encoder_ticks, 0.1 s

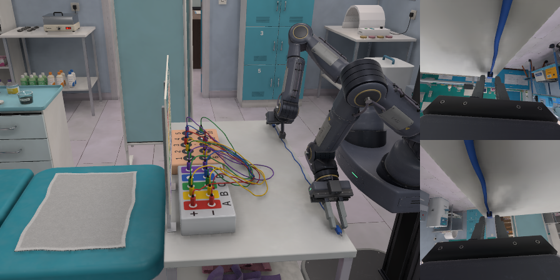R joints 34 47 25 127 -106 90 -14, 343 -418 22, 0 -82 -58, 100 0 0, 22. L joints 4 53 14 126 -85 86 -2, 337 312 21, -1 82 -57, -100 -1 0, 22. Torso joints 500. Base. Camera 765 1123 672, -8 -90 -43, -100 8 1
2434,2585,2336,3487,845,3073,1891,22,2096,2646,2204,3476,1081,3029,2030,22,500,0,0,2048

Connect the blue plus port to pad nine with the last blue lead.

2433,2595,2331,3485,837,3072,1898,22,2096,2655,2200,3472,1075,3026,2036,22,500,0,0,2048
